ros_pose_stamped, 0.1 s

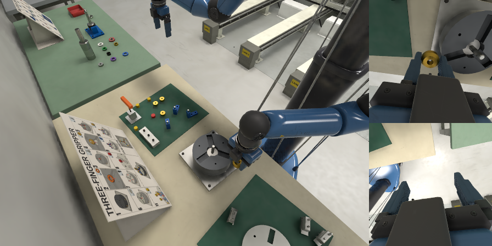R 242 -704 227, 0 0 -100, 0 -100 0, 94. L 406 28 123, 1 0 -100, 0 -100 0, 37. Base. Camera 698 161 763, -31 -49 -82, -81 58 -5
right_pose: {position: {x: 0.2425, y: -0.7036, z: 0.2269}, orientation: {x: 1.000, y: 0.000, z: 0.000, w: 0.000}}
right_gripper: {position: 0.0940}
left_pose: {position: {x: 0.4057, y: 0.0281, z: 0.1226}, orientation: {x: -1.000, y: -0.002, z: -0.003, w: 0.002}}
left_gripper: {position: 0.0369}
base: {forward: 0.0000, left: 0.0000, turn_left: 0.000}

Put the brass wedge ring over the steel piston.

right_pose: {position: {x: 0.2424, y: -0.7036, z: 0.2268}, orientation: {x: 1.000, y: 0.000, z: 0.000, w: 0.000}}
left_pose: {position: {x: 0.4183, y: -0.0194, z: 0.1398}, orientation: {x: -1.000, y: -0.002, z: -0.003, w: -0.001}}
left_gripper: {position: 0.0331}
base: {forward: 0.0001, left: -0.0001, turn_left: 0.000}
